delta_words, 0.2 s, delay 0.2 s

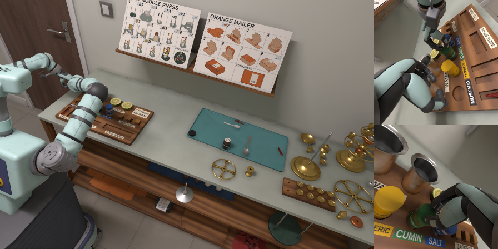R -444 963 1124, 0 100 0, 65 0 76, 18, tips 13 24 104, 18 55 106, 3 55 105. L -603 918 1168, 1 100 0, -99 1 -14, 11, tips 15 -23 90, 15 -56 91, 5 -37 62. Base. Camera 1056, 7 70 71, 100 -9 0

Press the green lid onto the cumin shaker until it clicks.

R left 1 down 12 close 1t500499500i500500499m500500500 L right 0 open 1t500500500i500500500m500500500 B500500500
